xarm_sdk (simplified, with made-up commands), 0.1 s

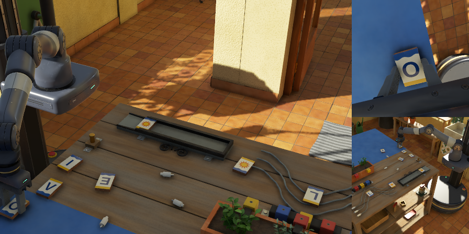R 397 -599 22, 0 -8 -100, -100 1 0, 44. Base. Camera 1228 -1261 962, -37 74 -56, 89 45 0
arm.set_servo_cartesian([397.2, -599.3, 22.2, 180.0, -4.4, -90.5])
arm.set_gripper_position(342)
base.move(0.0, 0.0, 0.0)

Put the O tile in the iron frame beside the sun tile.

arm.set_servo_cartesian([397.2, -594.8, 53.1, 180.2, -4.8, -89.0])
arm.set_gripper_position(296)
base.move(0.0, 0.2, 0.0)
